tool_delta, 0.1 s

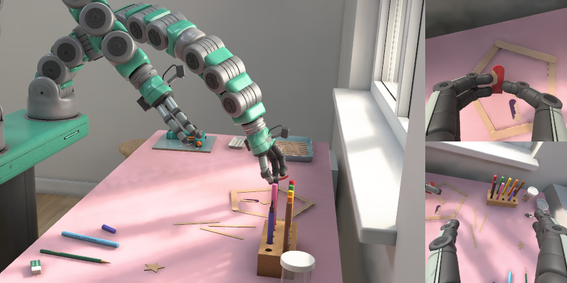R -35 309 1165, 68 69 -26, -12 -24 -96, 126, tips 0 -75 146, 12 74 147, -12 74 147. L 190 488 1387, 45 89 -5, -36 13 -92, 13, tips 0 17 129, 12 -13 130, -12 -13 130. Camera 545, 1 27 96, 100 -3 0

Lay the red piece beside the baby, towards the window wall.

R500500500500500500499t500501500i500501500m500500500 L511516523492490501487t500494497i500505498m500505498
